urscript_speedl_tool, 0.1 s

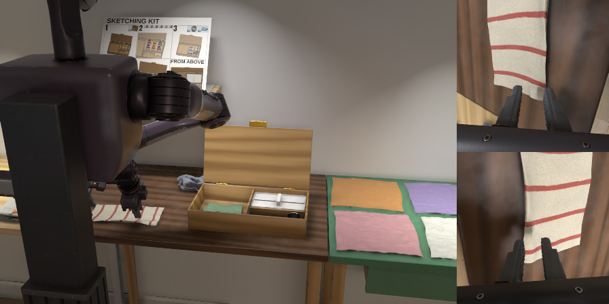R -302 756 1417, 7 90 43, 5 -43 90, 20. L -464 755 1433, 10 83 55, -15 56 -82, 27. Base. Camera 814, 0 36 93, 100 1 0

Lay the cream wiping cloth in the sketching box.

speedl(in_tool([0.027, 0.041, -0.012, 0.23, 0.10, -0.53]), a=5) # right
rq_move(185) # right
speedl(in_tool([-0.092, -0.054, -0.046, -0.29, 0.06, -0.04]), a=5) # left
rq_move(180) # left
set_base([0.000, 0.000, 0.00])
